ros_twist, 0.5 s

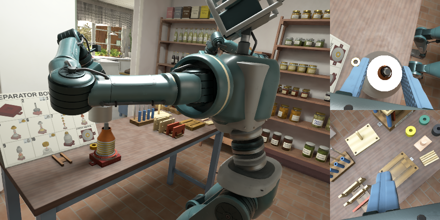R 388 -345 366, 50 -28 -82, -49 -87 0, 0. L 434 274 289, 4 -57 -82, -100 -7 0, 49. Base. Camera -257 727 470, 61 -74 -28, -75 -65 10

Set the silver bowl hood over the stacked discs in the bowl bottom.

right_twist: {linear: {x: 0.000, y: 0.000, z: 0.000}, angular: {x: 0.00, y: 0.00, z: 0.00}}
right_gripper: {position: 0.004}
left_twist: {linear: {x: -0.036, y: -0.023, z: -0.028}, angular: {x: 0.00, y: 0.00, z: 0.00}}
left_gripper: {position: 0.043}
cmd_vel: {linear: {x: 0.000, y: 0.000}, angular: {z: 0.000}}
